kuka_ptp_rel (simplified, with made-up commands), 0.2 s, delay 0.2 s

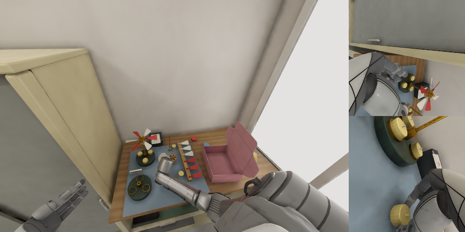R joints 10 13 -25 82 -25 -60 24, 611 -299 830, 6 -47 -88, 100 8 2, 18, tips 15 26 134, 17 74 135, 7 47 77, -11 43 69. L joints 4 30 0 144 -135 79 -37, 466 114 1212, 54 -84 -1, -45 -30 84, 104, tips 9 10 133, 25 -112 135, 6 -113 135, -11 -113 131. Torso joints 909. Base. Camera 128 -48 1627, 69 -45 -56, -55 -84 0

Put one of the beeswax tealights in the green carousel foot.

R: PTP_REL {A1 0.15, A2 -0.48, A3 -0.57, A4 1.74, A5 0.26, A6 -1.54, A7 -1.26}
R: GRIP(2.8)
R: SET_middle({middle_x 0.0, middle_y 0.0, middle_z -1.6})
R: SET_ring({ring_x 0.0, ring_y 0.0, ring_z -1.9})
